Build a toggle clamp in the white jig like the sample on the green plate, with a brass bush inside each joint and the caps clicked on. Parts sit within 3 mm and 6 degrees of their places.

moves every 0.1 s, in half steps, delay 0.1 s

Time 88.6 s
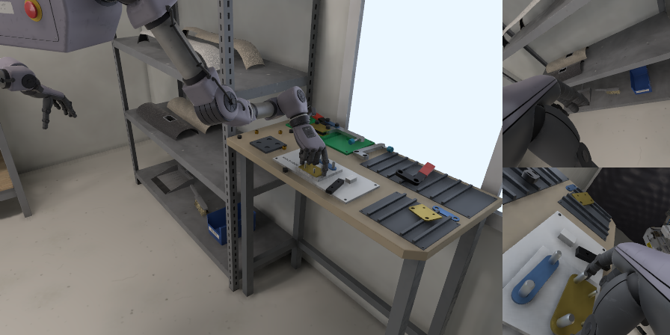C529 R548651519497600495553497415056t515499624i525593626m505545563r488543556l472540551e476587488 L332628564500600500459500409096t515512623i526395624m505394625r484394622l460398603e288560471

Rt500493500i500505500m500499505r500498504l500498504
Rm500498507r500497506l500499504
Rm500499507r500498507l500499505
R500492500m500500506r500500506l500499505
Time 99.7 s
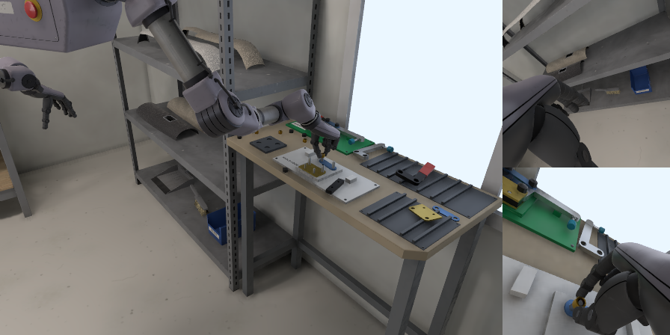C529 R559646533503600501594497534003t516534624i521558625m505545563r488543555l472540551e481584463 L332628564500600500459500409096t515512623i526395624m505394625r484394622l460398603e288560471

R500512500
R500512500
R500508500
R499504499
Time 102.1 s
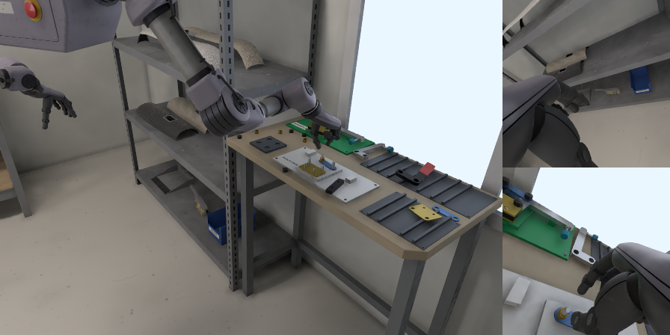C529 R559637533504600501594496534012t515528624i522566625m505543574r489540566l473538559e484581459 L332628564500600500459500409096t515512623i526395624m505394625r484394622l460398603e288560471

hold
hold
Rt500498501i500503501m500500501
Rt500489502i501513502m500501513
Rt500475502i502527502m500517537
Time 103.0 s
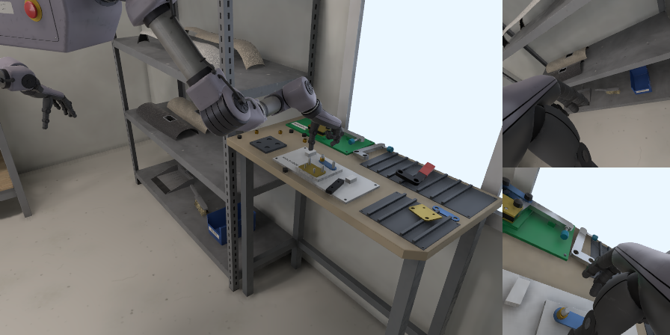C529 R559637533504600501594496534081t515495625i525600626m505582624r489540566l473538559e484581459 L332628564500600500459500409096t515512623i526395624m505394625r484394622l460398603e288560471

Rm500511499
Rm500506500
R497500508500498500500t500507501i500498500m500496500
R491500537500490500500t500510501i499495501m500491500
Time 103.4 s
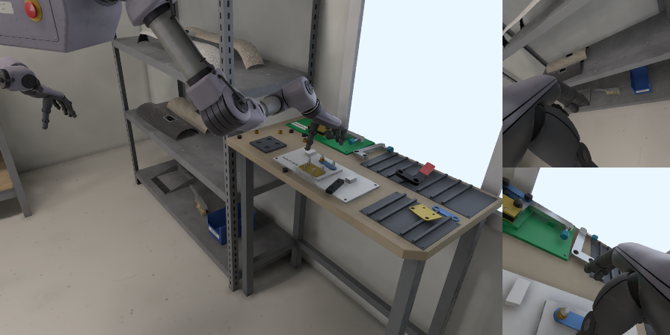C529 R559637533504600501594496535096t515488623i526605625m505606625r489540566l473538559e484581459 L332628564500600500459500409096t515512623i526395624m505394625r484394622l460398603e288560471

R487500569501480501500t500512501i499492501m500489500
R481500595500470503500t500511500i499491500m500489500
R480502607499464501500t500511500i499490500m500489500
R477506613499458501500t500510500i499490500m500489500
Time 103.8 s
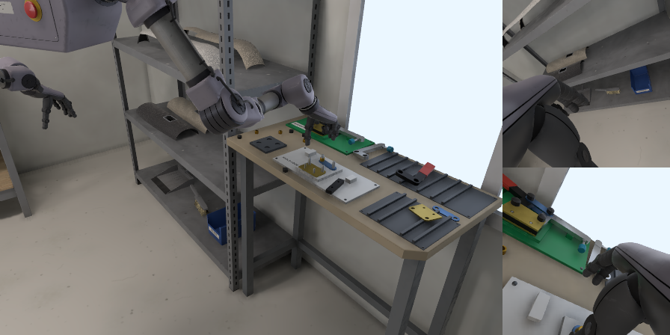C529 R556637545502600501588497547078t515502624i525596626m505593625r489540566l473538559e482584469 L332628564500600500459500409096t515512623i526395624m505394625r484394622l460398603e288560471

R477512610499458501500t500510500i499490500m500489500
R480518599499464501500t500511500i499490500m500490500
R484524583499472501500t500511500i499490500m500490500
R487524561500480500500t500510500i499490500m500489500
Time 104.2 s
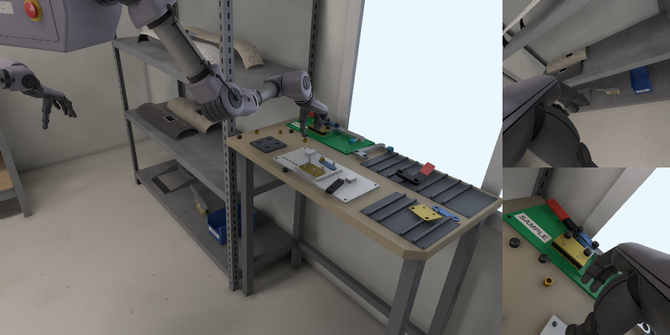C529 R551640571500600500570500572048t515517624i524581626m505578625r489540566l473538559e479584495 L332628564500600500459500409096t515512623i526395624m505394625r484394622l460398603e288560471

R491520540500488500500t500508500i499489500m500495500
R496512518500494500500t500502500i499495500m500495500
Rt500503500i499495500m500497500
Rt500502499i500498499
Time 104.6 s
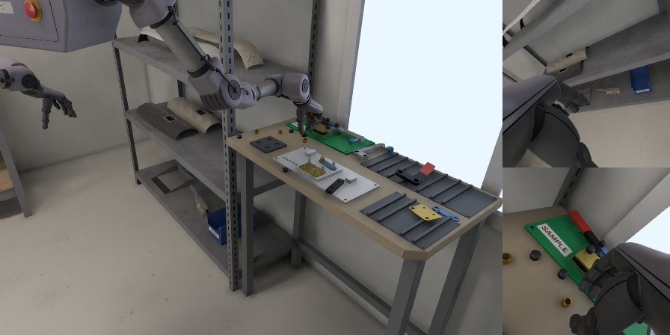C529 R550644578500600500563500577031t515525624i523570626m505570625r489540566l473538559e479583502 L332628564500600500459500409096t515512623i526395624m505394625r484394622l460398603e288560471

Rt500499500i500499500
R501504501t500499500i500499500
R504520513t500506499i500497500m500497499r500500499
R504534521t500499500i500499500m500499500r500500499
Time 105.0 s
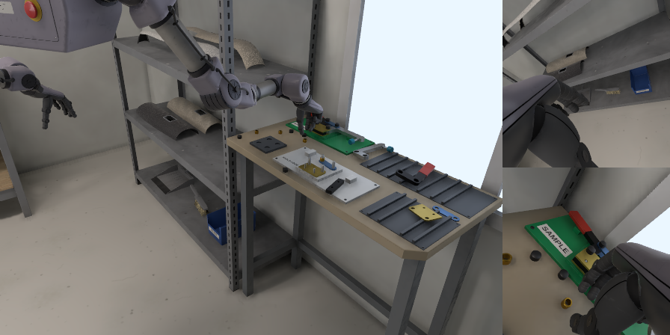C529 R550644578500600500563500577028t515525624i522569625m505567625r489540566l473538559e479583502 L332628564500600500459500409096t515512623i526395624m505394625r484394622l460398603e288560471

R501540518500502500500t500501500i500499500r500500501
R500538508r500500501
R500534503m500501500
R501524501
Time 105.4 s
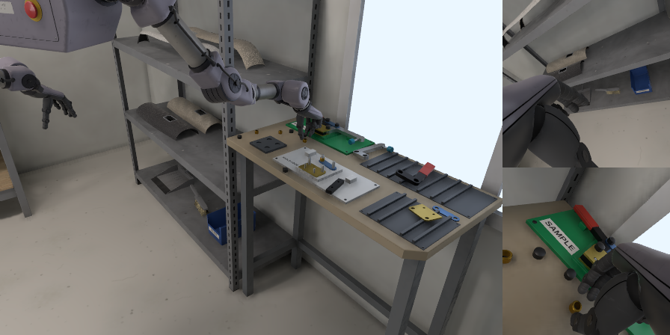C529 R550652582500600500564500577025t515527624i522567625m505566625r489540566l473538559e479580510 L332628564500600500459500409096t515512623i526395624m505394625r484394622l460398603e288560471

hold
hold
R499500499
hold
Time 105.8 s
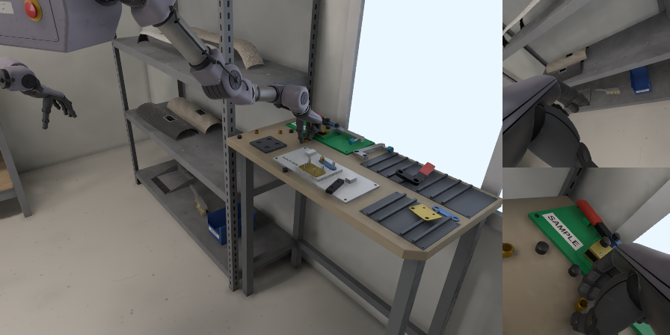C529 R550655582500600500564500577025t515527624i522566625m505567625r489540566l473538559e479579512 L332628564500600500459500409096t515512623i526395624m505394625r484394622l460398603e288560471

hold
Rt500501500i500498500m500498500
Rt500504500i500495500m500495500
hold
Rt500503500i500495500m500495500
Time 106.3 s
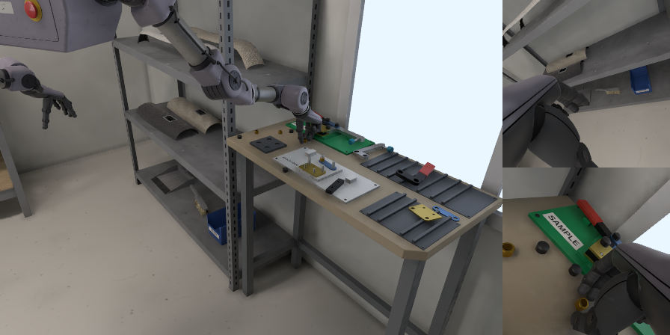C529 R550655582500600500564500577021t515529624i522564625m505565625r489540566l473538559e479579512 L332628564500600500459500409096t515512623i526395624m505394625r484394622l460398603e288560471

Rt500503500i500495500m500495500
Rt500503500i500495500m500495500
Rt500503500i500495500m500495500
Rt500499500i500499500m500495500
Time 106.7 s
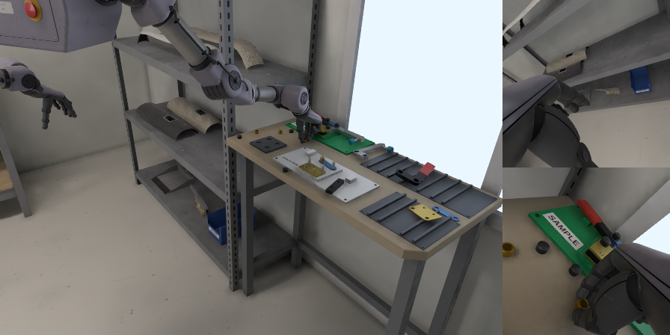C529 R550655582500600500564500577011t515532624i521558626m505558625r489540566l473538559e479579512 L332628564500600500459500409096t515512623i526395624m505394625r484394622l460398603e288560471

Rt500505499i500497499m500498499
Rt501512496i500495497m500497497r500500497l500500498
Rt501515495i500494497m500496497
Rt501512496i500495498m500496498r500500497l500500497
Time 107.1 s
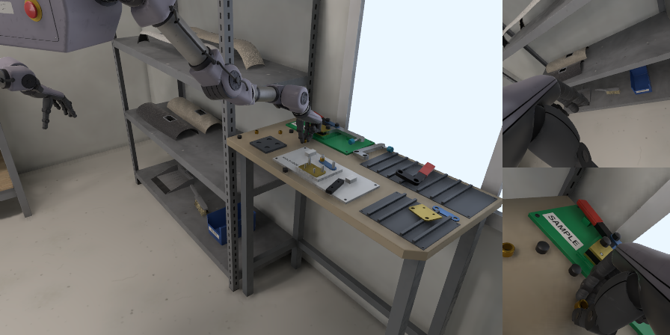C529 R550655582500600500564500577009t515533624i521557625m505556625r489540565l473538559e479579512 L332628564500600500459500409096t515512623i526395624m505394625r484394622l460398603e288560471

R501492499t501511497i499493498m500495498r500500497
R501464496501502499500m500494498l500500498
R504440484503504497500r500500497l500500498
R509436460503506497500t501512496m500494497r500501497l500500498
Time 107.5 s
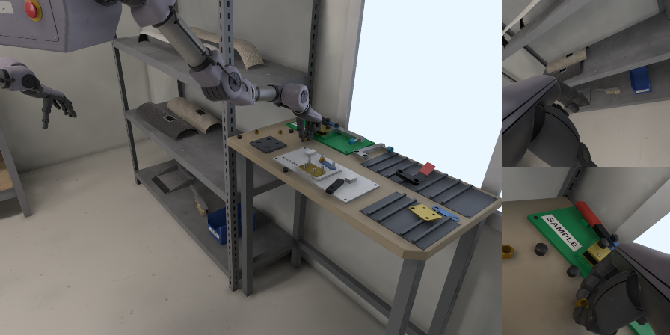C529 R551650581501600501565499576008t515534624i521557625m505556625r489540561l473538555e478582506 L332628564500600500459500409096t515512623i526395624m505394625r484394622l460398603e288560471

R513446436504508499500t501514495i499492497l500501498
R519462408506512497500t501516495i499491497m500493497r500501497l500501498
R523480390506514494500m500493497l500501498
R526494381506514494500r500501498
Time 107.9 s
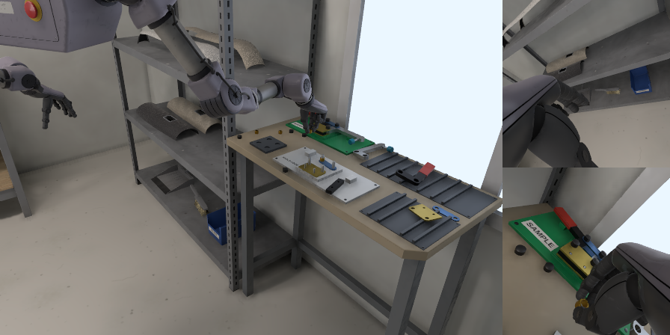C529 R554640566504600504570495571007t515534624i521557625m505556625r488542557l473539553e481585483 L332628564500600500459500409096t515512623i526395624m505394625r484394622l460398603e288560471

R526498378506516494500t502515495r500501499l500501499
R526502381506516494500
R524504385506514494500
R520504404504510496500
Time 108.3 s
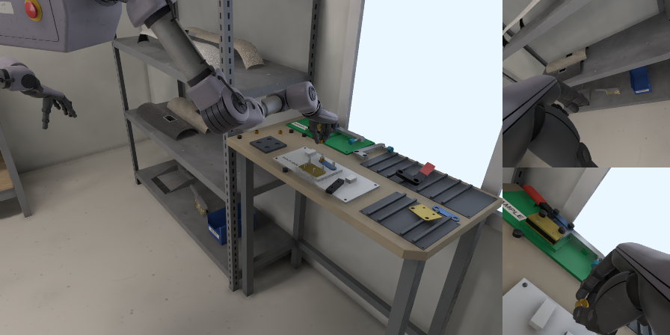C529 R559639541509599507577488563007t515535624i521557625m505556625r488543556l472540551e485580458 L332628564500600500459500409096t515512623i526395624m505394625r484394622l460398603e288560471

R519506419504508496500
R514506438503506497500
R510506451501504499500
R509504466
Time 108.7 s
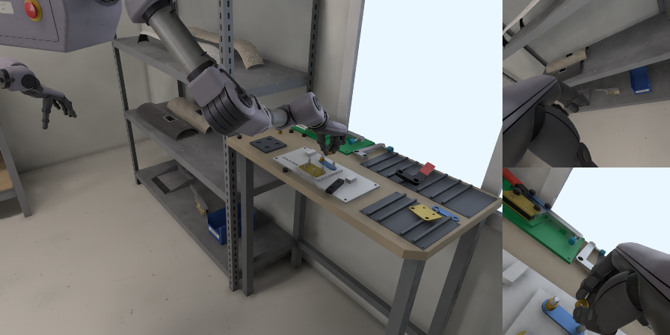C529 R563640526512599509580485558007t515534624i521557625m505556625r488543556l472540551e487574447 L332628564500600500459500409096t515512623i526395624m505394625r484394622l460398603e288560471

R506504477500502500500
R503502489
hold
hold
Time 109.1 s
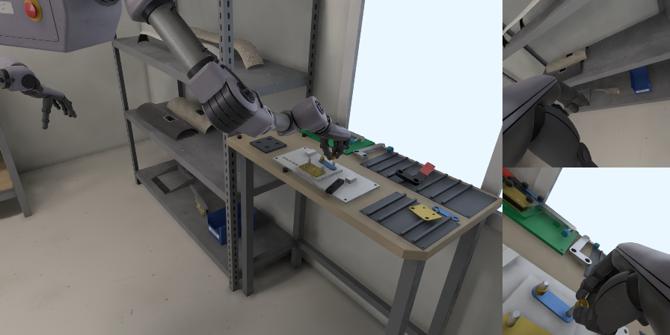C529 R564641521513599509581485557007t515534624i521557625m505556625r488543556l472540551e488571444 L332628564500600500459500409096t515512623i526395624m505394625r484394622l460398603e288560471

hold
R500504500501500496500
R500508500504500493500
R500512500504500493500
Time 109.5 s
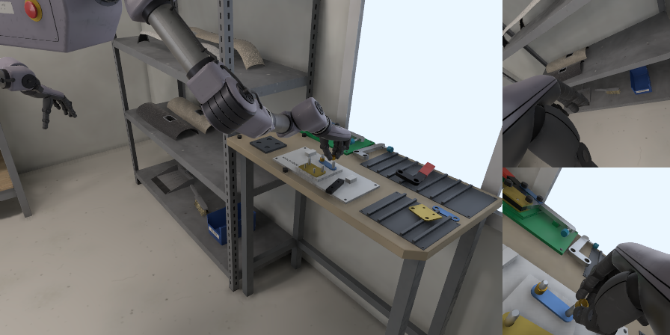C529 R564641521514598510580483557007t515534624i521557625m505556625r488543556l472540551e487572444 L332628564500600500459500409096t515512623i526395624m505394625r484394622l460398603e288560471

R501512499503500494500
R500510500504500496500
R501508501503500497500
R503504503
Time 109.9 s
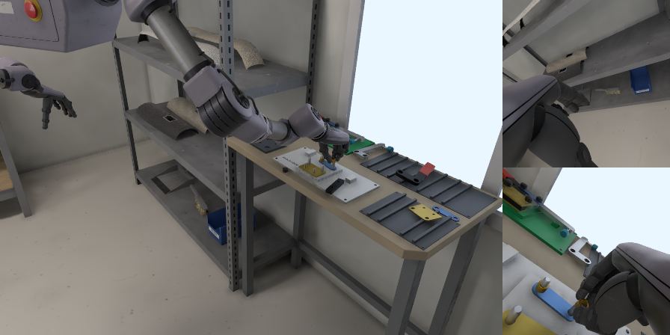C529 R564644521518598513580478556007t515534624i521557625m505556625r488543556l472540551e484575445 L332628564500600500459500409096t515512623i526395624m505394625r484394622l460398603e288560471

R507502504499500501500
R507502504496500507500
R506504503491500511500
R504506501487500516500
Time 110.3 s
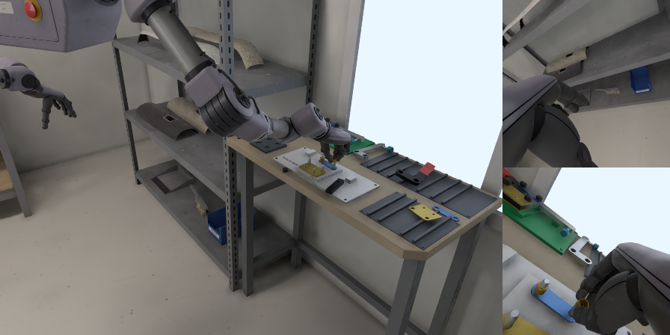C529 R566644522514598510580483557007t515534624i521557625m505556625r488543556l472540551e486574447 L332628564500600500459500409096t515512623i526395624m505394625r484394622l460398603e288560471

R501506501489500517500
R500508500490500516500
R497512500493500510500
R496516499
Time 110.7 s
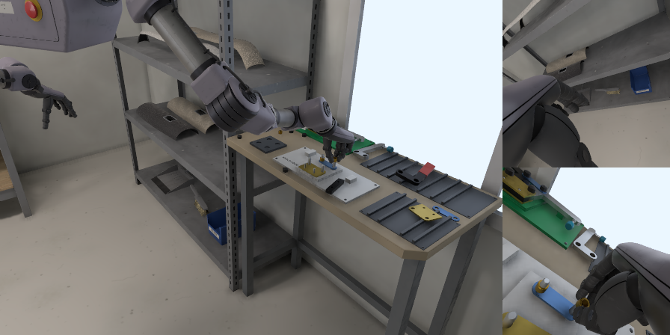C529 R566645522505600503581494558007t515534624i521557625m505555624r488543556l472540551e489574450 L332628564500600500459500409096t515512623i526395624m505394625r484394622l460398603e288560471

R496518499
R497520497
R500514500
R500510500
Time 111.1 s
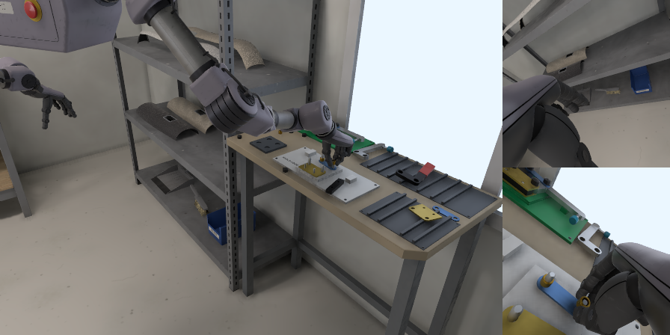C529 R565648522504600503581495558007t515535624i521557626m505555624r488543556l472540551e488575452 L332628564500600500459500409096t515512623i526395624m505394625r484394622l460398603e288560471

R500510500
Rt502515495i499490496m500496498
hold
hold
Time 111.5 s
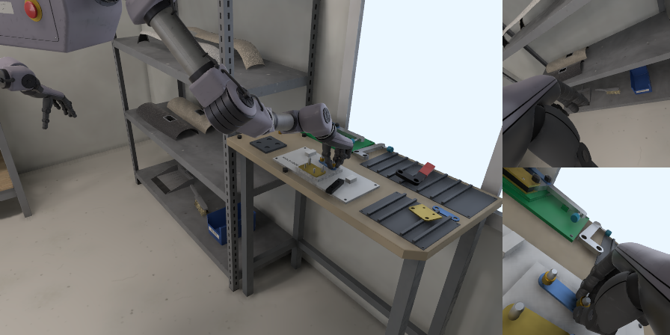C529 R565649522504600503581495558007t515535624i521557626m505555624r488543556l472540551e487576453 L332628564500600500459500409096t515512623i526395624m505394625r484394622l460398603e288560471

Rt502510497i499493498m500497499
Rt500502500i500498500m500499500
Rt500499500i500501500m500501500
hold
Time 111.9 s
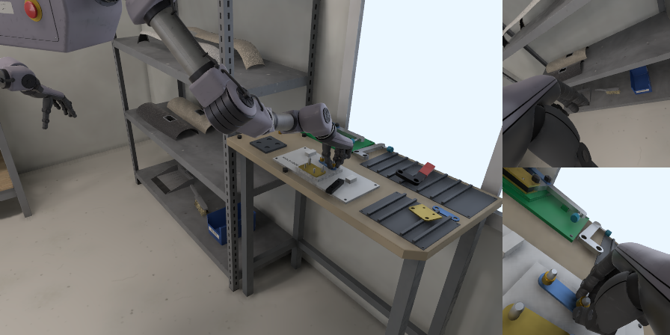C529 R565649522504600503581495558009t515533624i521558626m505555625r488543556l472540551e487576453 L332628564500600500459500409096t515512623i526395624m505394625r484394622l460398603e288560471

Rt500500499i500501499m500501499
Rt500499500m500501500
Rt500496500i500503500m500504500
Rt500493500i501508500m500510500r500499504l500499503
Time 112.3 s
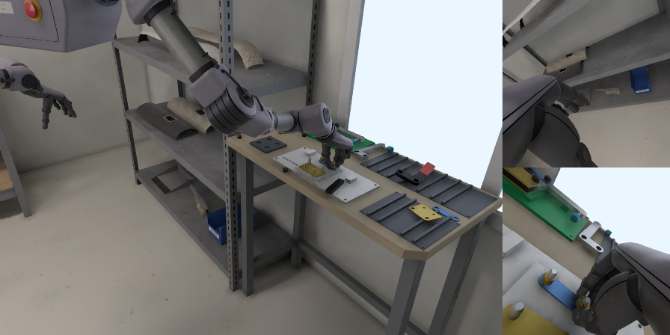C529 R565649522504600503581495558013t515531624i522561625m505558625r488543556l472540551e487576453 L332628564500600500459500409096t515512623i526395624m505394625r484394622l460398603e288560471

Rt500495500m500510500r500498506l500498505
Ri500504500m500506501r500498507l501498505
R500494500t500501500m500501501r500499505l500499504
R499476501i500499500r500500504l500500503
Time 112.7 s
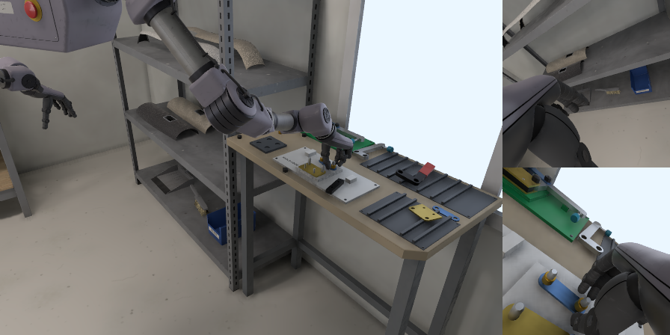C529 R565649522504600503581495558026t515527624i522567625m505567625r489540563l473538557e487576453 L332628564500600500459500409096t515512623i526395624m505394625r484394622l460398603e288560471

R496462510t500501500
R487468527500498500500
R474482551499496501500l500500501
R462492575499494501500
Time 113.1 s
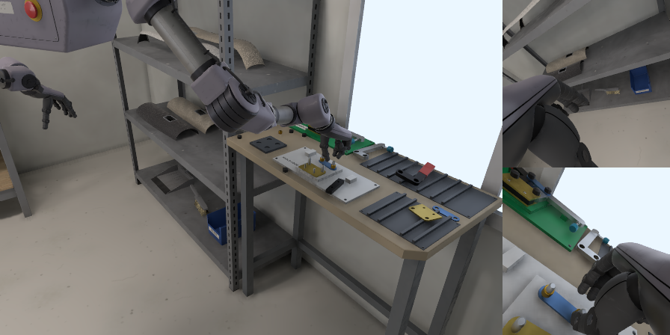C529 R563643525504600503581495559024t515528624i522566625m505566625r489540566l473538559e488574451 L332628564500600500459500409096t515512623i526395624m505394625r484394622l460398603e288560471

R456494592499492501500
R452498602499490501500
R449500607499488501500
R446500613499486501500
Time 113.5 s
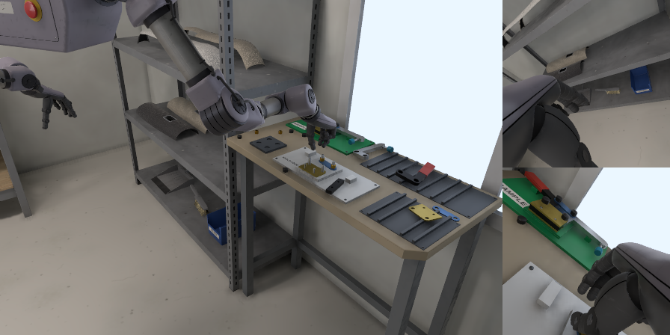C529 R553642548503600502576497564024t515528624i522566625m505566625r489540566l473538560e481585468 L332628564500600500459500409096t515512623i526395624m505394625r484394622l460398603e288560471

R445500614499486501500
R445500612499488501500
R446500610499488501500
R446502610499488501500
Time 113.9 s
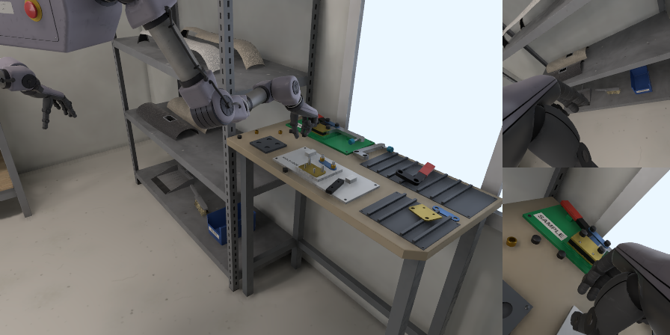C529 R542642569502600501571498571024t515528624i522566625m505566625r489540566l473538560e474589485 L332628564500600500459500409096t515512623i526395624m505394625r484394622l460398603e289560471

R450504606499488501500
R452506599499490501500
R459506583500492500500
R467506564500496500500
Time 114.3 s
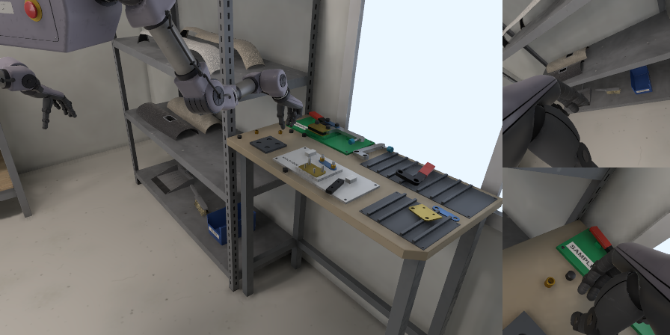C529 R531643592500600500564500576024t515528624i522566625m505566625r489541566l473538560e466586510 L332628564500600500459500409096t515512623i526395624m505394625r484394622l460398603e288560471

R479506541500498500500
R489504523
hold
hold
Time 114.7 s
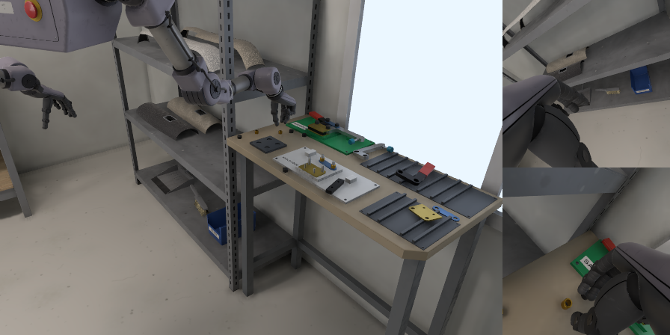C529 R528644598500600500564500577024t515528624i522566625m505566625r489541566l473538560e464585515 L332628564500600500459500409096t515512623i526395624m505394625r484394622l460398603e288560471

hold
R503516511t500499500
R506532520
R504540518
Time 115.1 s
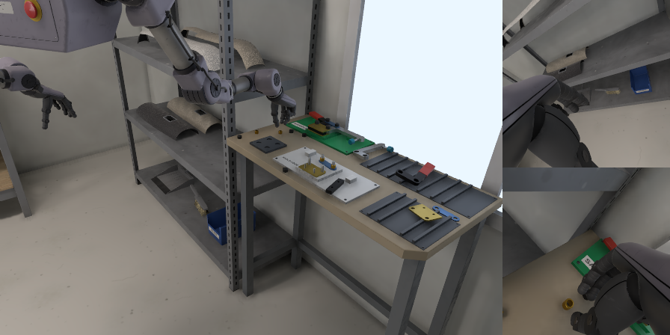C529 R528647600500600500564500577025t515527624i522566625m505566625r489541566l473538560e465583518 L332628564500600500459500409096t515512623i526395624m505394625r484394622l460398603e288560471

R501538510500500500500
R500534503
R499524501
R500512500
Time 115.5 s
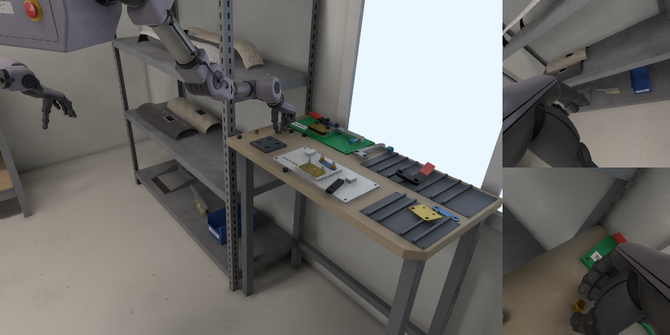C529 R529654601500600500564500577025t515527624i522566625m505566625r489541566l473538560e466580522 L332628564500600500459500409096t515512623i526395624m505394625r484394622l460398603e288560471

hold
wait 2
Rt500501500i500498500m500498500
Rt500504500i500495500m500495500
Ri500495500m500495500
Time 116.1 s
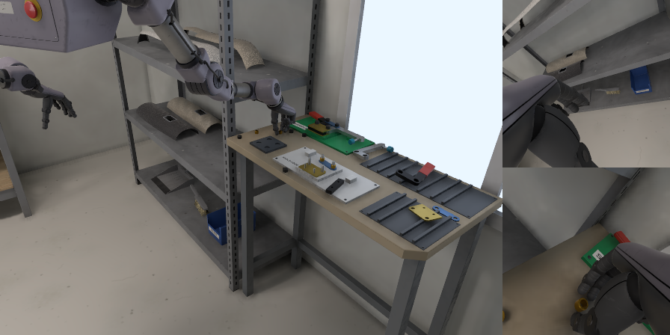C529 R529655601500600500564500577024t515527624i522566625m505566625r489541566l473538560e466580523 L332628564500600500459500409096t515512623i526395624m505394625r484394622l460398603e288560471

Rt500504501i499495500m500495500
Rt500503501i499495500m500495500
Rt500504500i499494500m500495500
Rt500506500i499494500m500494500
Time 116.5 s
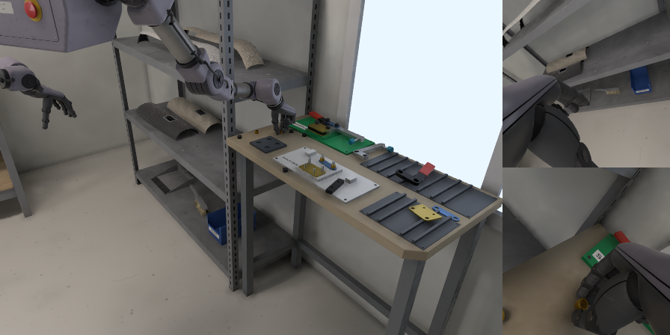C529 R529655601500600500564500577012t515532625i521559626m505558626r489541566l473538560e466580523 L332628564500600500459500409096t515512623i526395624m505394625r484394622l460398603e288560471

Rt500502500i500499500m500494500
Rt500505499i500497499m500498499
Rt501513496i499494498m500496497r500500498l500500498
Rt501515495i499492497m500495496r500500497
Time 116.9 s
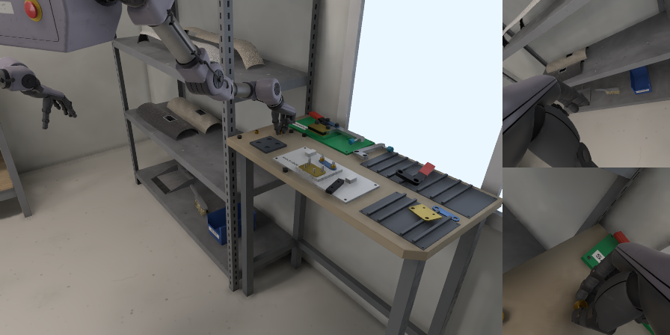C529 R529655601500600500564500577010t515532625i521557626m505555626r489541566l473538560e466580523 L332628564500600500459500409096t515512623i526395624m505394625r484394622l460398603e288560471

Rr500500497l500500497
R500496500r500500497
R501472496t502513496r500500497l500500498
R504444487501502499500l500500498
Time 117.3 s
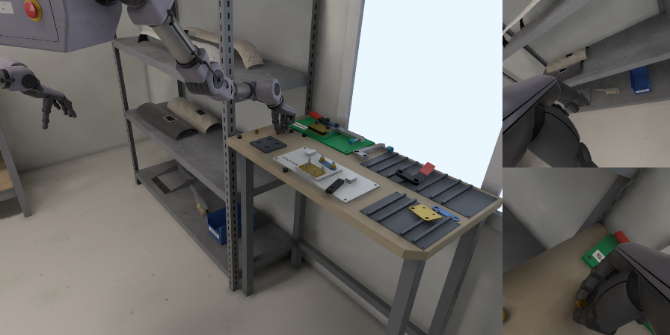C529 R528654601500600500564500577008t515534625i521556626m505556625r489541561l473538556e465581521 L332628564500600500459500409096t515512623i526395624m505394625r484394622l460398603e288560471

R509434466503506497500r500501497l500500498
R513440442503508497500t502516495i499491497m500494497l500501498
R520460412504508499500t502517494i499490496m500493497r500501497l500501498
R526478393506510497500t502518494l500501498
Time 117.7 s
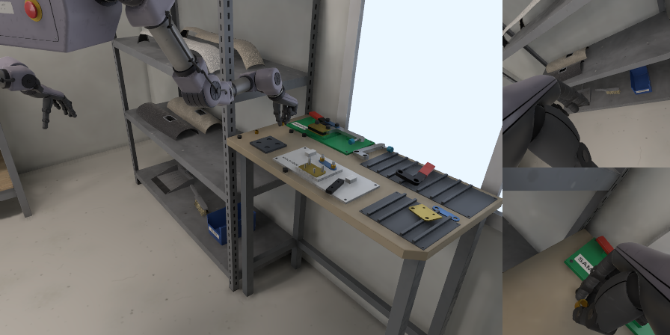C529 R530642594502600502567497575008t515534625i521556626m505556625r488541558l473538554e464586511 L332628564500600500459500409096t515512623i526395624m505394625r484394622l460398603e288560471

R527490380504512496500r500501498l500501498
R526498376504514496500
R527502377504514496500
R527502380504512496500
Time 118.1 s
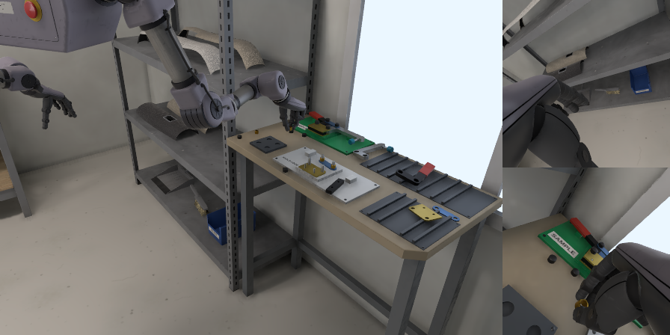C529 R536639571505600505572492569007t515534624i521556626m505556625r488543556l472539552e467592486 L332628564500600500459500409096t515512623i526395624m505394625r484394622l460398603e288560471

R527502383506512494500
R527502383504512496500
R524504397503510497500
R520506415501506496500
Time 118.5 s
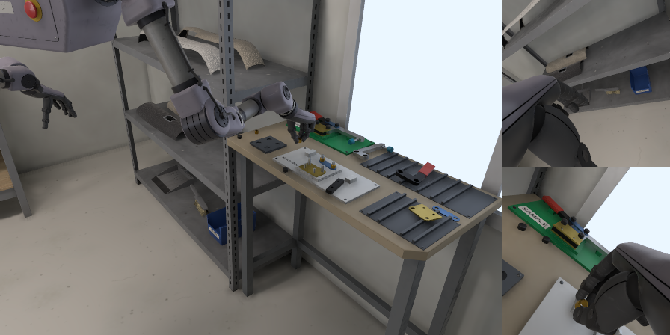C529 R541639546509599508578488561007t515534624i521556626m505556625r488543556l472539551e473587459 L332628564500600500459500409096t515512623i526395624m505394625r484394622l460398603e288560471

R513506436503504497500
R510506448501504499500
R509504463
R507504476
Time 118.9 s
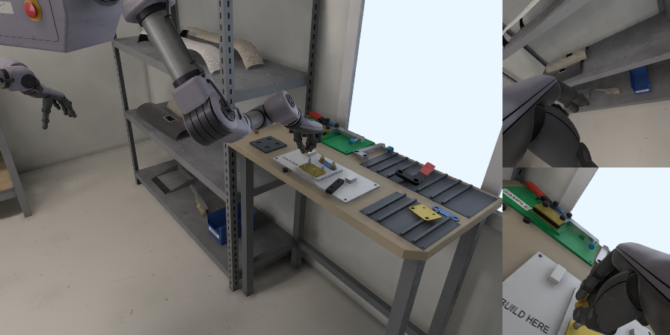C529 R545640531512599509580485558007t515534624i521556626m505556625r488543556l472539551e477579444 L332628564500600500459500409096t515512623i526395624m505394625r484394622l460398603e288560471

R504502487
R501502496
hold
hold
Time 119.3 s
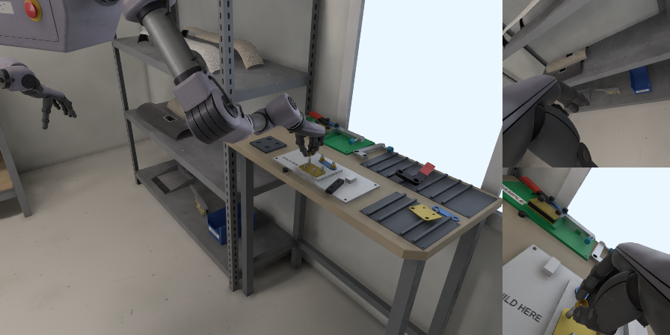C529 R546641528512599509580485558007t515534624i521556626m505556625r488543556l472539551e478577441 L332628564500600500459500409096t515512623i526395624m505394625r484394622l460398603e288560471

R500500500501500499500
R501504499503502494500
R500510497504502493500
R497514497506500492500
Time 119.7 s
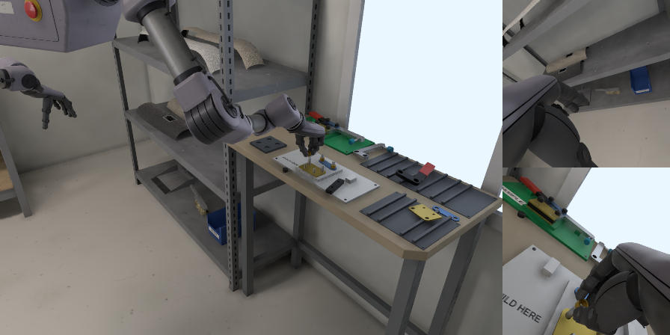C529 R546641528514599510580483557007t515534624i521556626m505556625r488543556l472539551e477577441 L332628564500600500459500409096t515512623i526395624m505394625r484394622l460398603e288560471

R497512497504500493500
R499510499
R501506501501500499500
R507502504
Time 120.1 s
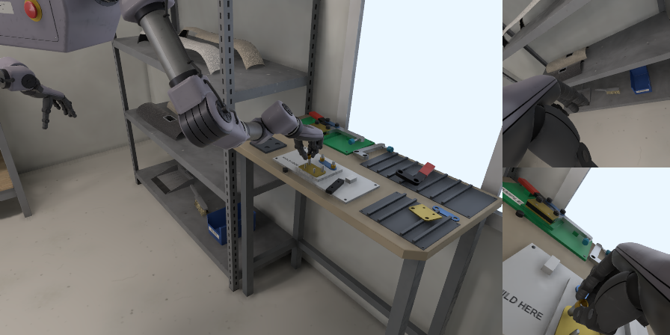C529 R546644527518598512580478556007t515534624i521556626m505556625r488543556l472539551e474579442 L332628564500600500459500409096t515512623i526395624m505394625r484394622l460398603e288560471

R507502504497500503500
R507502504494500508500
R506500506489500514500
R504502501487500516500
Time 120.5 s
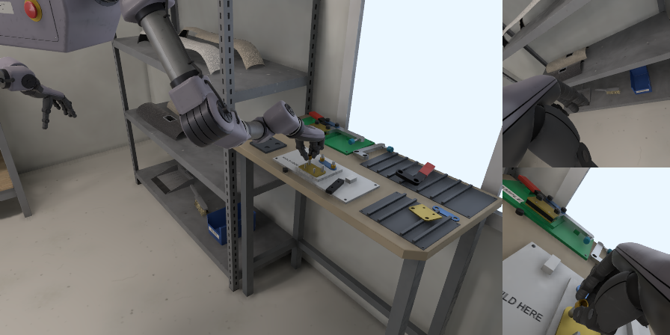C529 R547644528514598510580482557007t515534624i521556626m505556625r488543556l472539551e477580444 L332628564500600500459500409096t515512623i526395624m505394625r484394622l460398603e288560471

R501502501490500516500
R500504500491500511500t504518494l500501499
R500508500
R500510500
